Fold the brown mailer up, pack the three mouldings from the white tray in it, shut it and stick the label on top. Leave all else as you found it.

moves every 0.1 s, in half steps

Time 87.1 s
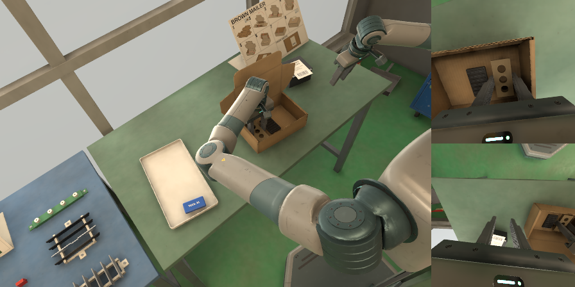C554 R598710462486597522414500448039e689665444 L517751435500600500414500449049e480680358

hold
hold
L499498497500498500510
L499498497500498500508
hold
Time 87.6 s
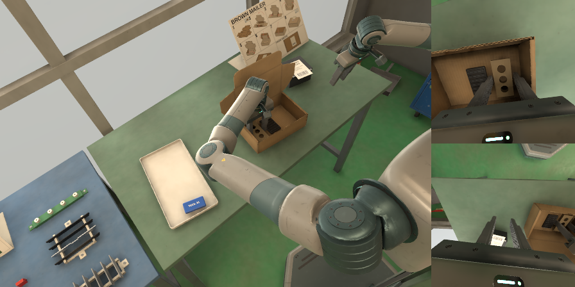C554 R598710462486597522414500448039e689665444 L517751435500600500414500448057e480680358

hold
L501482498
L501454498
L499416497
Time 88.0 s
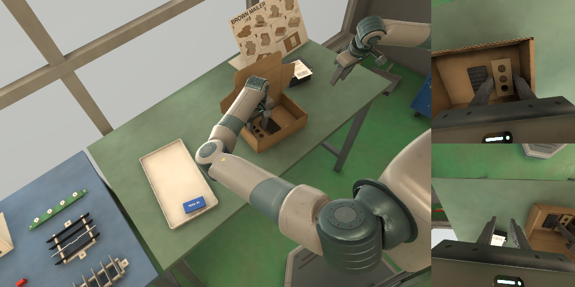C554 R598710462486597522414500448039e689665444 L517750435500600500414500448057e480679358

L499384497
L489372483e471436502
L471380459
L443412425500502500505
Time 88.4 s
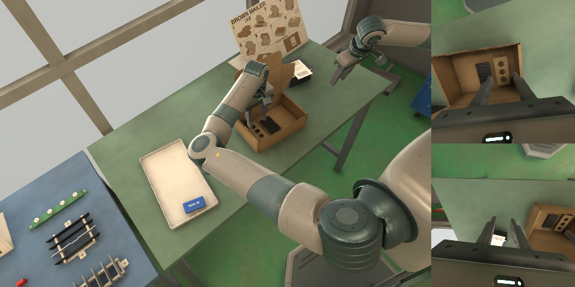C554 R598710462486597522414500448039e689665444 L516731434500600500414500448057e475669358

L418450396498506499500
L401482377498508499514
L396500368498508499500
L395508366498508499511
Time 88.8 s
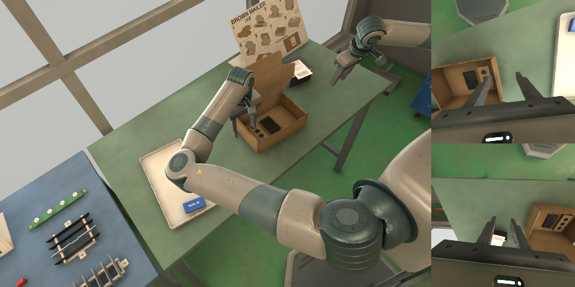C554 R598710462486597522414500448039e689665444 L500723415500600501413500451073e460667340

L397510366498510499500e426492356
L395514366498510499511
L394516368498510499500
L396518368498508499511
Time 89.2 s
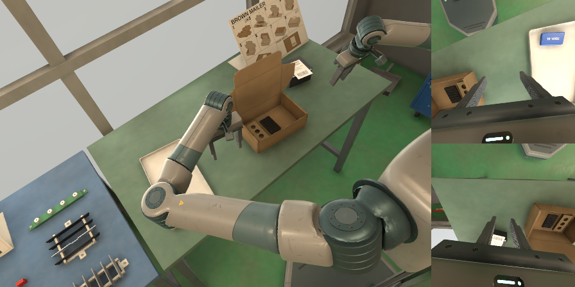C554 R598709462486597522414500448039e689665444 L483725393500600501410500457095e449666315

L395518370498508499500
L396518368498508499504
L395518370498508499500
L403526377499508502500
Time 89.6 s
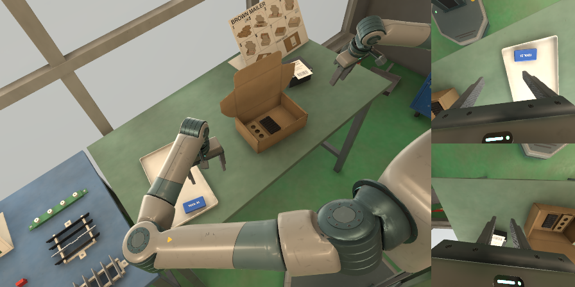C554 R598709462486597522414500448039e689665444 L465728371501600500408501461110e444663288

L415538393499508502500
L435542417
L460532448
L480516473
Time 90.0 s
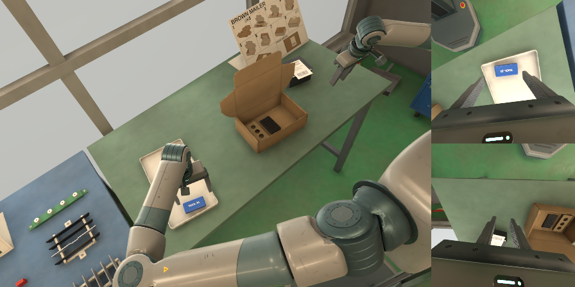C554 R598709461487597522414500448039e689665444 L452735356500600500407500464110e444660271

hold
hold
hold
hold
hold
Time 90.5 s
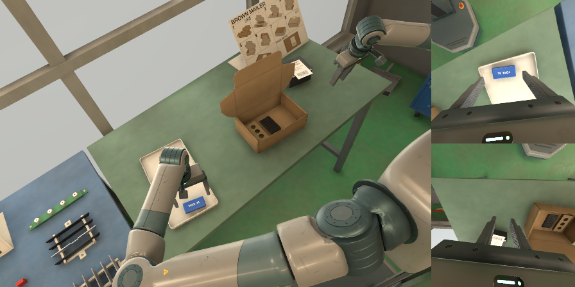C554 R598709462487597522414500448039e689665444 L451735354500600500407500464110e444659270

L504498501
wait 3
L503498499
hold
hold
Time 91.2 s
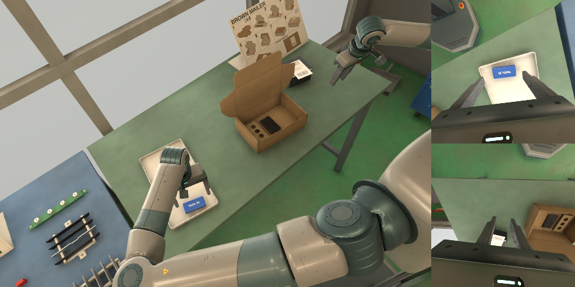C554 R598709462487597522414500448039e689665444 L452735355500600500407500464110e444659270

L501530498500502500500e500504506
L497558497500504500500
L498574495
L499566497
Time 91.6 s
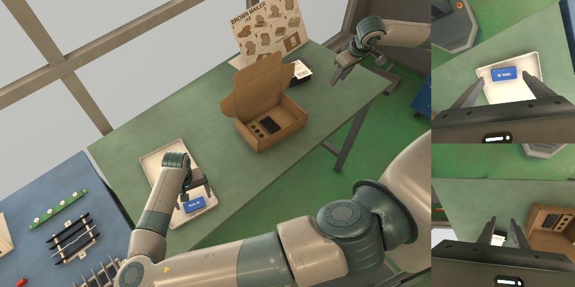C554 R598709462487597522414500448039e689665444 L451741355500600500406500465110e444661271

L501548498
L503530499
L501516498
L503506499502500501465
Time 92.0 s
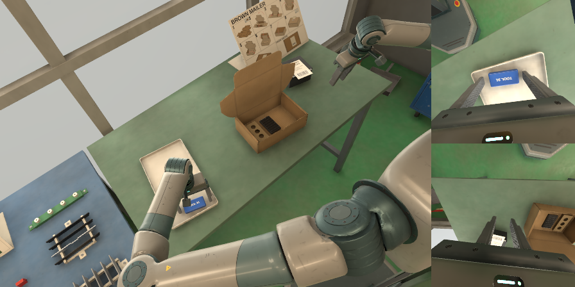C554 R598709462487597522414500448039e689665444 L451750354500600500406500466110e445664272

hold
hold
L501498498
L501496498
L501480498
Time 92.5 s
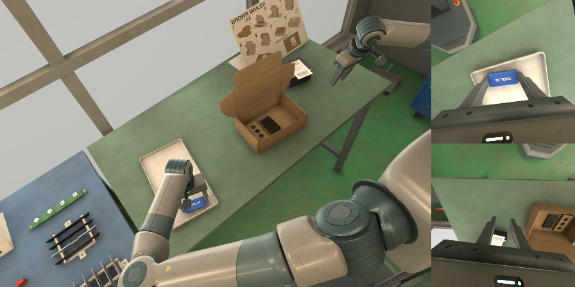C554 R598709462487597522414500448039e689665444 L451750355500600500406500466083e445664271

L503454499
L510410506
L524378520500504500500
L558386550498522499500
